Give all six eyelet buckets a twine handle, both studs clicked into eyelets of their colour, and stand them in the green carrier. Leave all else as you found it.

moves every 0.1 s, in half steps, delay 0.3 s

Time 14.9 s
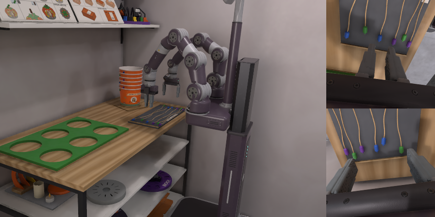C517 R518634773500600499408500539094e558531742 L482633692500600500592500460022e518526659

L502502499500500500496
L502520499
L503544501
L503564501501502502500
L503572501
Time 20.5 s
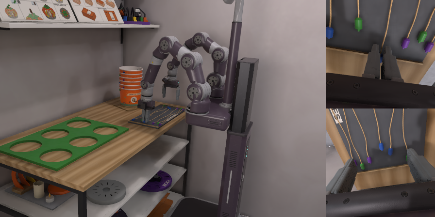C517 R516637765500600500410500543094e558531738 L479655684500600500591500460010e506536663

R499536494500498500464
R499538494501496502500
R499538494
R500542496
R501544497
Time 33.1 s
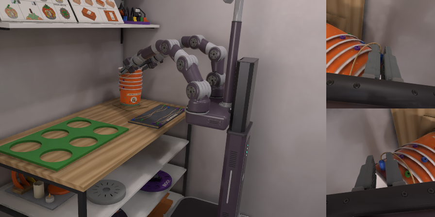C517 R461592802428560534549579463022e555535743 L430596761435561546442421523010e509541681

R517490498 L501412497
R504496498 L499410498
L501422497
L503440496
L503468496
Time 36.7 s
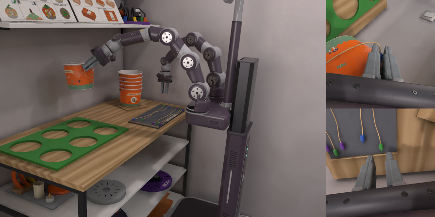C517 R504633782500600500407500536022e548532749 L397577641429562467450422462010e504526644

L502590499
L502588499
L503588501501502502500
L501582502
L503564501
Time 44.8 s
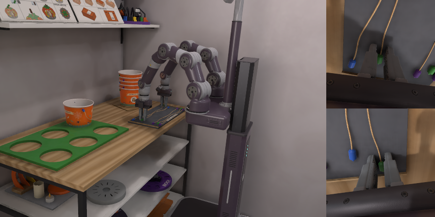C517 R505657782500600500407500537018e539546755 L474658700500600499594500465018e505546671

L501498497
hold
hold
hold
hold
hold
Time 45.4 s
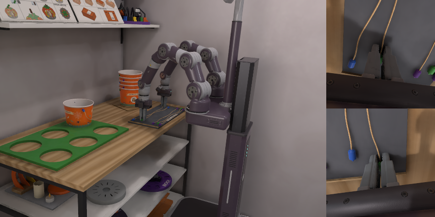C517 R505657782500600500407500537010e539546755 L474658700501600500594500465010e505546671

R501496497
R501488497 L502488499
R500476496 L501476502
R497456490500498500500 L504456507501502502500
R494438483502494499500 L505440515501508502500
R492432479507480501500 L497432521503530505500
R488434481512464501500 L488434526506556508500
R487440487514452502500 L479440526510576511500
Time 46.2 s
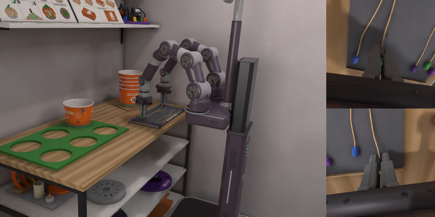C517 R504649780500600501406500535010e542540752 L474650702499600501593501463010e509540669

R484442490517442503500 L473444527513588513500
R485442492519440502500 L469442527512592516500
R485442492521440501500 L470442526512594519500
R484442490521440498500 L469440528510594524500
R484440490522442496500 L468440529507592528500
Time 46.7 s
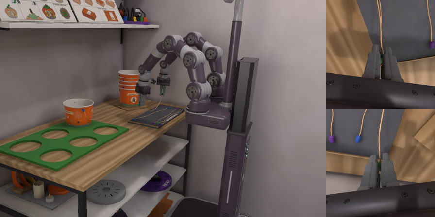C517 R500632777494599514401496489010e548530742 L468633710492599513546515412010e513533665

R484438490524444495500 L466438530506592530500
R484438490524444495500 L466438530506592535500
R484440490526444494500 L465440528505588538500
R484442490527444491500 L465442528504588540500
R483444488528446488500 L464444531502588544500
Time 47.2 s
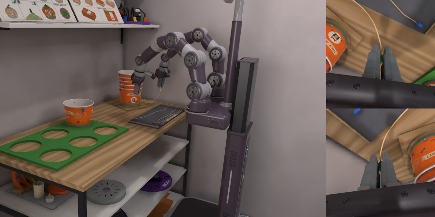C517 R496617775486595529419505442010e555524735 L459619718486595529465522409010e514530662

R483446488530448488500 L461446530500584549500
R484448490530448489500 L463448529499582552500
R484448490531448487500 L466448530499582552500
R486450489530450485500 L466452530498580555500
R486452489532452484500 L463452529495576558500
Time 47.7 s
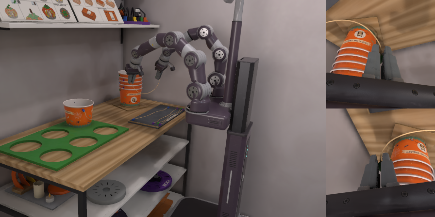C517 R490601772474586545464534413010e563519727 L448602727478586546404490473010e513530660

R486454489534454483500 L463454529493574563500
R486456489536456482500 L464454531494572565500
R482460500533460486500 L462458537496562560500
R476466514530466489500 L460466546498552550500
R468480543524480495500 L457480562504532536500
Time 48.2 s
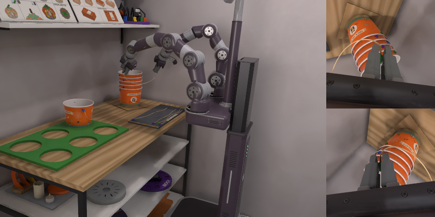C517 R486589769465576555507561421010e568517724 L438591735472576559424445535010e510532660

R459494567519494502500 L455494576511512522500
R456506578515500508500 L458506581515502513500
R459514574514502511500 L463512579516498510500
R465522560514502511500e452526526 L472520565518498509500
R472526543516502510500e455528522 L481526552517498507500
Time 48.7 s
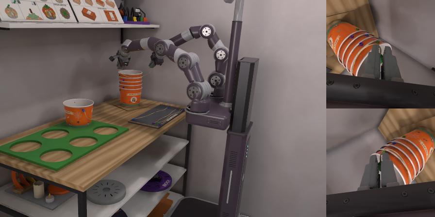C517 R477584780457564564525576440010e564518725 L426585751469564570461424552010e501542667

R479524526512502507500 L490524534514498506500
R488516512508502507500 L497518517509498505500
R497506504 L503508505
R502500499501500502500
hold
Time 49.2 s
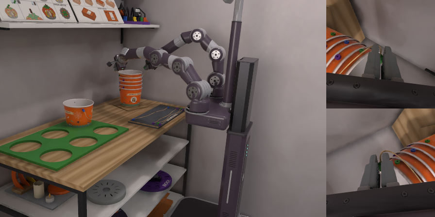C517 R468590793454553571519584450010e553525731 L420591765463552577466415541010e495556676

hold
R497526499501498497500
R494550501502496495500 L501498497
R492548502
R493532499
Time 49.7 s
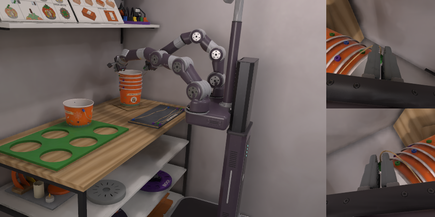C517 R468591793453551572518585451010e552526732 L420592766463552577466415541010e495557676

R495516498 L504496498501500502500
R494508501 L504496498
R492504502
R492504502
R496502500
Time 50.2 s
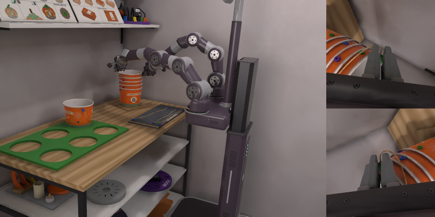C517 R465602794453552571521585452010e546532733 L420592766463551577467415540010e495557676

hold
hold
L494530496503498496500
L487558497502496495500
L490554503
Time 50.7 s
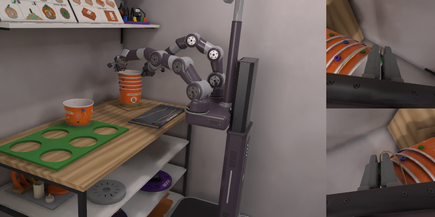C517 R464602794453552571520585452010e545533734 L420592766463551577467415540010e495557676

L499536503502498499500
L504518504
L506506508
L504504509
L504504509
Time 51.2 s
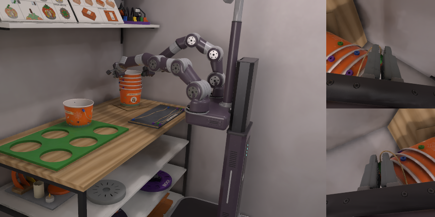C517 R464602794453552571520585452010e545533734 L418604767462551577464415538010e493565678

R496498496 L508502507
R492498493 L514498506
R490496489 L518498505
R490496489 L519498506
hold
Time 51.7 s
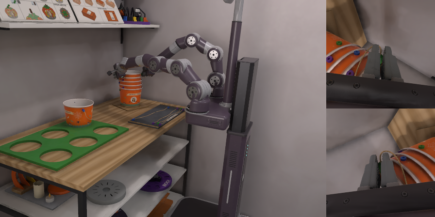C517 R463602794454552572520585452010e544533734 L419605769461551577464415538010e493565679

hold
R497498495 L507500501
R504498498 L501500497
L498500496
R504498500
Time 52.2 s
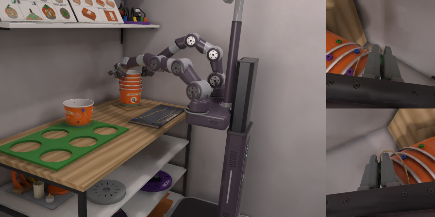C517 R463602794454552572520585451010e544533734 L420604769461551577464415538010e494565679

hold
R504500500
hold
hold
R502498499500500500500
hold
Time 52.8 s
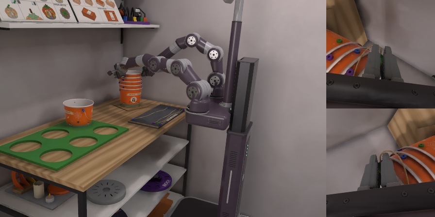C517 R463602794453552571520585452010e545533734 L420605769463551578464415538010e493566679

hold
hold
R504498498500500500512
hold
R502498499502502499500
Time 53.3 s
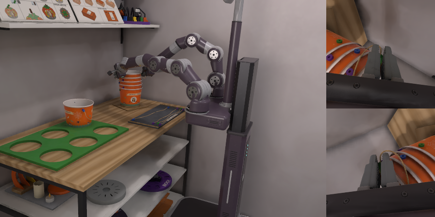C517 R463602794452552571520585452010e545533734 L419605769463551578464415538010e493566679

L504498498
R504498498
R508494494
R515488486 L503496496
R533476472 L503488496
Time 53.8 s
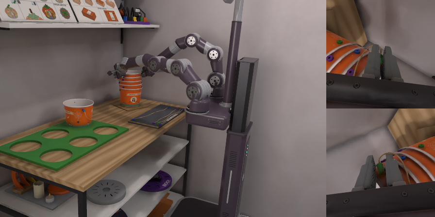C517 R463602794453552572520585452022e544533734 L419605769462551577464415538010e493566679

R549464460 L503476496
R550464462 L503452496
R541472471 L503432496
R526486485 L499416494
R513496496 L495404494
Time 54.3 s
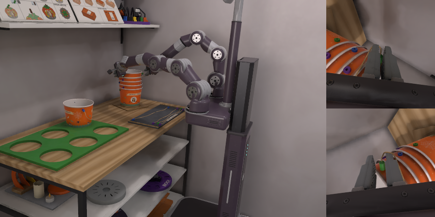C517 R471596787453551572520585452022e552528730 L419601769463551577464415538010e493564679

L492410493
L495428494
L501454497500498500500
hold
hold
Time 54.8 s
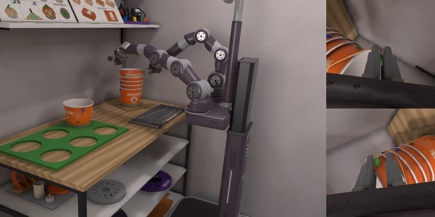C517 R475594785453551572520585452022e558525728 L419580769463551578464415538010e493557679

hold
hold
hold
hold
L504496496
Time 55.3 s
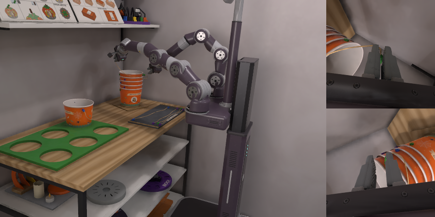C517 R475594785453552572520585452022e557525728 L419576769462551577463415538010e493556679

hold
hold
hold
hold
R511506495489508505500 L503486496
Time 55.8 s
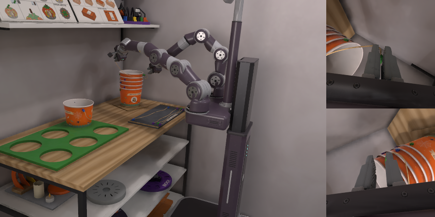C517 R475594785453552572520585452022e557525728 L420576769462551577464415538010e493556679

R522514491478518513500 L500472491
R539526488460534522500 L493466468501492502500
R552536483445548529500 L486466440501482502500
R556538479441558534500 L480476405500474500500
R558540478442562531500 L472492380497466499500
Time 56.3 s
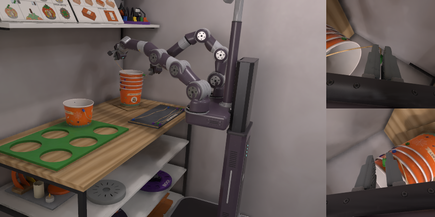C517 R478597784456557569510580440022e558525727 L419572768462551577463415538010e493555679

R556540479444566527500 L466502372497462499500
R555540480445568525500 L466504372497464499500
R556542479447572519500 L465502370497462499500
R561542479450574516500 L465502370497462499500
R560542477453576514500 L467502369497462499500
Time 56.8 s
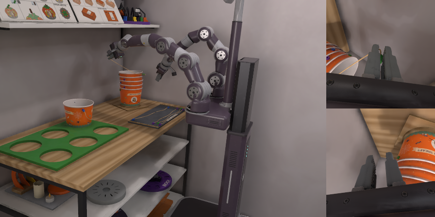C517 R495609778473582550444528422022e563521729 L410569736439551561454415525010e503536662

R560542477456578511500 L467500369498462501500
R562540476458580505500 L466500367498460501500
R565542474461582502500 L467502365497460499500
R570546474465582497500 L467500365498462501500
R573546475469580495500 L467500365498460501500
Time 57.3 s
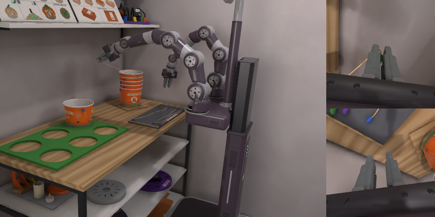C517 R511621773489597523403494478022e563521733 L401570701422551536448415508010e509528651

R561538479476562496500 L467498365500460500500
R541526484485540496500 L468498364498460501500
R522512491494518496500 L470500363498460501500
L470498363498460501500
R502498499500500500500 L470498363498460501500
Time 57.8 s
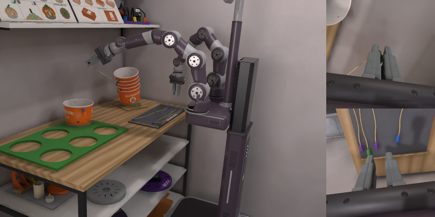C517 R527632767499600501408499540022e563523738 L393571666415552508447415491010e508529643

L471500365498460501500
L472498367498460501500
L473498368498462501500
L476500369498462501500
L477504377498462501500
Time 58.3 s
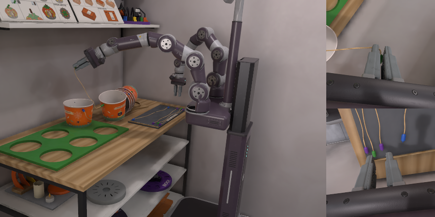C517 R528632767500600500409500542022e564523738 L385571633417552480453416475010e503533638

L483524408499472503500
L489548441499482503500
L495568471498490501500
L500580491
L502586499
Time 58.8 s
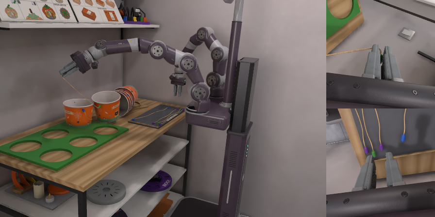C517 R528632767500600500409500542022e564523738 L379578602427552456462415462010e491543631

L503586501
L501588502
L501588502
L501586502
L503580501
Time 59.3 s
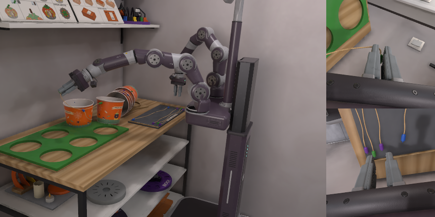C517 R528632767500600500409500542022e564523738 L379601601428552455463415462010e488554630

L503560501499500503500
L503540501
L503518501
hold
hold
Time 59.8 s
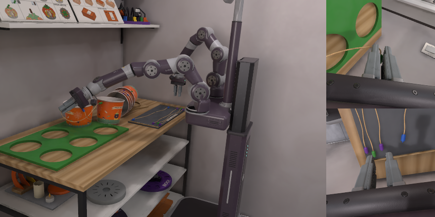C517 R528632767500600500409500542022e564523738 L379620601428552454463415462010e486566630

hold
hold
hold
L503498501
hold
